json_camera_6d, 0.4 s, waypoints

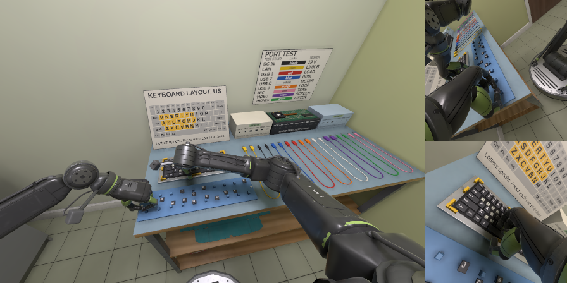R -99 142 626, 9 79 61, -20 -58 79, 14, tips 17 26 107, 18 66 106, 7 44 74, -10 40 66, -21 39 60. L -235 234 495, 0 78 63, -98 11 -14, 4, tips 18 -33 107, 19 -59 108, 6 -45 63, -10 -42 56, -21 -41 51. Base. Camera 516, 0 -77 -64
{"right": {"position": [-0.099, 0.142, 0.626], "rotation": [-0.976, 0.194, -0.102, -0.198, -0.582, 0.789], "gripper": 0.014, "thumb": [0.017, 0.026, 0.107], "index": [0.018, 0.066, 0.106], "middle": [0.007, 0.044, 0.074], "ring": [-0.010, 0.040, 0.066], "little": [-0.021, 0.039, 0.060]}, "left": {"position": [-0.235, 0.234, 0.495], "rotation": [0.175, 0.621, -0.764, -0.985, 0.110, -0.137], "gripper": 0.004, "thumb": [0.018, -0.033, 0.107], "index": [0.019, -0.059, 0.108], "middle": [0.006, -0.045, 0.063], "ring": [-0.010, -0.042, 0.056], "little": [-0.021, -0.041, 0.051]}, "base": [0.000, 0.000, 0.000]}

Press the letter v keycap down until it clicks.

{"right": {"position": [-0.096, 0.137, 0.618], "rotation": [-0.974, 0.203, -0.100, -0.199, -0.564, 0.801], "gripper": 0.014, "thumb": [0.017, 0.027, 0.106], "index": [0.017, 0.068, 0.109], "middle": [0.007, 0.044, 0.074], "ring": [-0.010, 0.040, 0.066], "little": [-0.021, 0.039, 0.060]}, "left": {"position": [-0.217, 0.216, 0.513], "rotation": [0.175, 0.621, -0.764, -0.985, 0.110, -0.137], "gripper": 0.000, "thumb": [0.018, -0.039, 0.103], "index": [0.020, -0.052, 0.104], "middle": [0.006, -0.045, 0.063], "ring": [-0.010, -0.042, 0.056], "little": [-0.021, -0.041, 0.051]}, "base": [0.000, 0.000, 0.000]}
